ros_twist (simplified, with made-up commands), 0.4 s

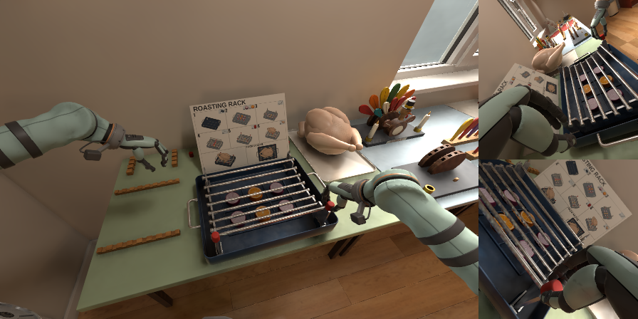R 510 -137 136, 0 0 -100, 78 63 0, 14, tips 14 26 105, 19 53 106, 3 53 106. L 438 365 254, -5 -19 -98, -76 64 -8, 18, tips 13 -24 105, 18 -54 105, 4 -54 106. Base. Head 16 37. Camera 135 25 628, 70 22 -68, 27 -96 -3

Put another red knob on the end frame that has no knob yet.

right_twist: {linear: {x: 0.000, y: 0.001, z: -0.017}, angular: {x: 0.00, y: 0.00, z: 0.00}}
right_gripper: {position: 0.000}
right_thumb: {thumb_x: 0.000, thumb_y: 0.000, thumb_z: 0.000}
right_index: {index_x: 0.000, index_y: 0.000, index_z: 0.000}
right_middle: {middle_x: 0.000, middle_y: 0.000, middle_z: 0.000}
left_twist: {linear: {x: 0.000, y: 0.000, z: 0.000}, angular: {x: 0.00, y: 0.00, z: 0.00}}
left_gripper: {position: 0.018}
left_thumb: {thumb_x: 0.000, thumb_y: 0.000, thumb_z: 0.000}
left_index: {index_x: 0.000, index_y: 0.000, index_z: 0.000}
left_middle: {middle_x: 0.000, middle_y: 0.000, middle_z: 0.000}
cmd_vel: {linear: {x: 0.000, y: 0.000}, angular: {z: 0.000}}
head: {pan: 0.00, tilt: 0.00}
